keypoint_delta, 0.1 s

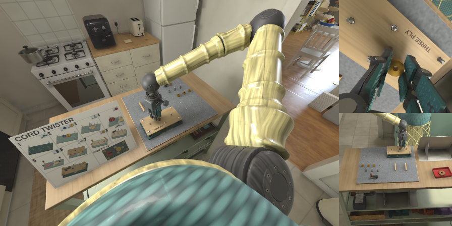R -84 570 467, 1 100 0, -60 1 -80, 23. Base. Head -36 50. Camera 1594, 0 76 65, 100 0 0

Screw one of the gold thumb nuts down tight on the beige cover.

R479499452481501485520500512 B500500500
